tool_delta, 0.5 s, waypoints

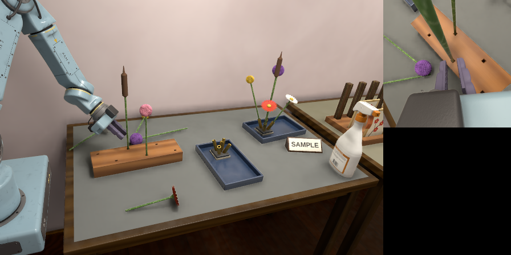R -200 530 854, 74 65 -16, -18 -3 -98, 18. Base. Camera 628, 3 50 87, 100 -7 0

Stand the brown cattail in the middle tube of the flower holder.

R500505523500500500500 B500500500
